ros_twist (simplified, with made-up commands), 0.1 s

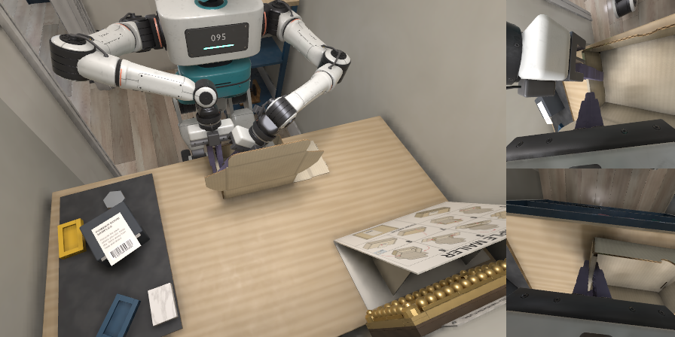R 482 -97 29, 34 -1 -94, 2 100 0, 9. L 525 -89 78, 2 -61 -79, 2 79 -61, 0. Base. Camera 938 -168 751, -50 21 -84, 31 95 6

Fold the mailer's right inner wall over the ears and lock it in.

right_twist: {linear: {x: 0.000, y: 0.000, z: 0.000}, angular: {x: 0.00, y: 0.00, z: 0.00}}
right_gripper: {position: 0.007}
left_twist: {linear: {x: -0.010, y: 0.019, z: 0.180}, angular: {x: 0.03, y: 0.01, z: -0.02}}
left_gripper: {position: 0.000}
cmd_vel: {linear: {x: 0.000, y: 0.000}, angular: {z: 0.00}}
